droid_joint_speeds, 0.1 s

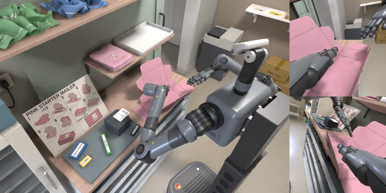R joints -14 51 11 132 91 -80 -26, 388 -251 948, -17 21 -96, 54 84 9, 28, tips 58 103 74, 33 142 96, 6 153 102, -22 144 97. L joints 19 48 -30 130 64 -69 26, 453 54 962, -28 -30 -91, -77 64 3, 28, tips 58 -103 74, 33 -143 96, 6 -153 102, -22 -145 97. Torso joints 683. Base. Camera -211 750 1933, 55 -44 -71, -62 -78 0

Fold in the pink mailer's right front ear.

[0.08, 0.05, -0.03, -0.06, 0.01, -0.04, 0.09, 0.71, 0.000, 0.000, 0.000, 0.000, 0.000, 0.000, 0.000, 0.000, 0.000, 0.000, 0.000, 0.000, 0.00, 0.02, 0.04, 0.00, 0.05, -0.01, -0.02, 0.71, 0.000, 0.000, 0.000, 0.000, 0.000, 0.000, 0.000, 0.000, 0.000, 0.000, 0.000, 0.000, 0.000, 0.000, 0.000, 0.00]
